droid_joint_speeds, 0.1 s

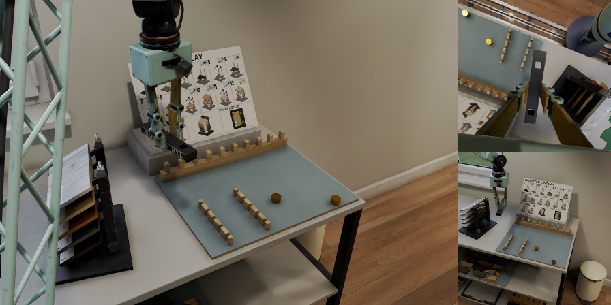R joints 39 22 104 -1 53 129, 571 -441 277, 1 -2 -100, -22 98 -2, 31. Torso joints 43. Base. Camera -311 -94 809, 73 -44 -53, -50 -86 2

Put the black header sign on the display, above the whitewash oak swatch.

[-0.23, -0.28, 0.20, 0.09, 0.04, 0.79, 0.90, 0.000, 0.000, 0.000, 0.00]
